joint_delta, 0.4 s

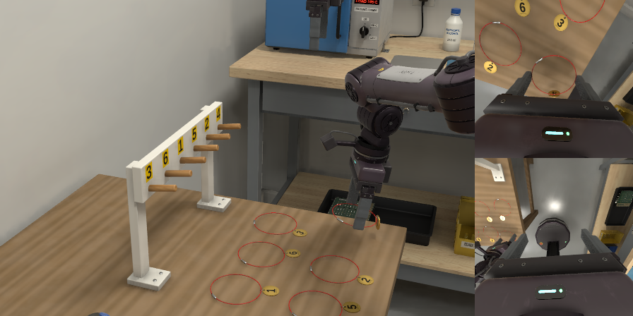R joints 129 14 -117 88 -75 38 159, 508 -59 336, 0 0 -100, 0 -100 0, 110. L joints 61 63 -86 121 -73 -29 158, 372 232 60, 14 1 -99, 23 -97 2, 90. Torso joints 772. Camera 307 1376 667, 24 -88 -40, -96 -27 0

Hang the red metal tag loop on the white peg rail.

R500501500501500500500500 L507516507535503468505497
